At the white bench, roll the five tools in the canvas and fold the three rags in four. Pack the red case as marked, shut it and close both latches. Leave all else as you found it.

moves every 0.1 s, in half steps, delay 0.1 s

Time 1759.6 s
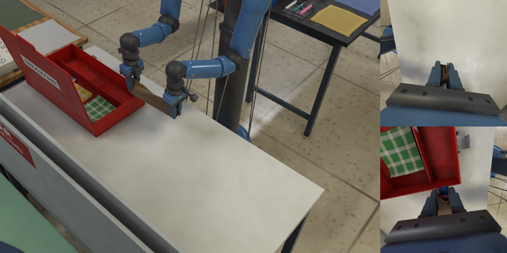C546 R445792587500600500569500572030e481753656 L492792543500600500431500427019e555753589

B500489500
B500490501
B500490500
B500491500
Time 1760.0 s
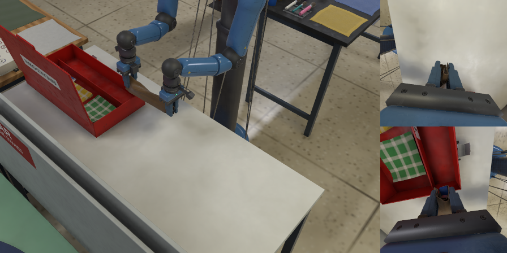C546 R441792591500600500569500572030e478753659 L489792546500600500431500427019e551753592

B500491500
B500492500
B500492500
B500493500
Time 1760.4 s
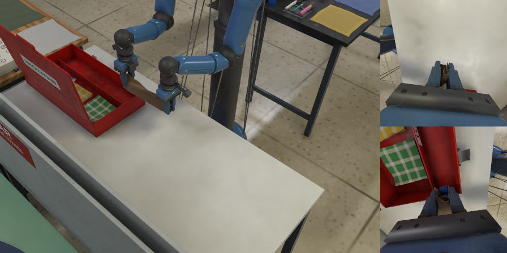C546 R438792593500600500569500572030e475753662 L486792549500600500431500427019e548753595

B500494500
B500495500
B500497500
B500498500
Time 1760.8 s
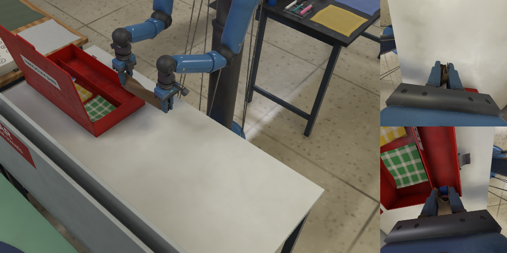C546 R436792595500600500569500572030e473753664 L484792551500600500431500427019e546753597

hold
hold
B500499499
B500497499
